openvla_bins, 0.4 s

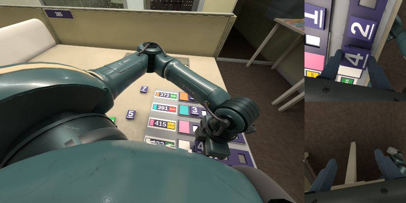R 570 142 336, 1 65 76, -18 75 -64, 72. L 175 161 386, 0 65 76, -17 75 -64, 48. Base. Head 42 49. Camera 458, 0 -65 -76

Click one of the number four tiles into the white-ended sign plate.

128 128 128 128 128 128 166 128 139 140 128 129 129 88 128 128 128 128 128
